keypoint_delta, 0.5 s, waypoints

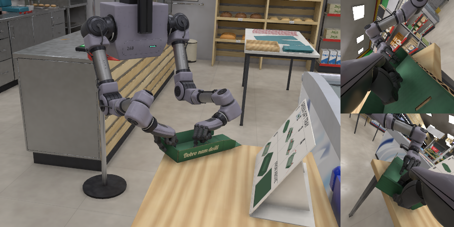R 2 668 1362, 14 99 7, 87 -16 48, 4, tips 15 43 122, 22 62 125, 5 63 125, -12 43 55, -28 40 52. L 133 680 1426, -29 87 -40, 81 44 39, 0, tips 21 -44 80, 21 -51 126, 5 -43 74, -11 -40 66, -27 -38 60. Base. Camera 693, 1 35 94, 100 -3 0

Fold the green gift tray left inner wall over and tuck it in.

R509510506485500494478505490t500501500i500499500m500498500r500500502l500500500 L500501501t499500500i500497500m500500500r500500500l500500500 B500500500
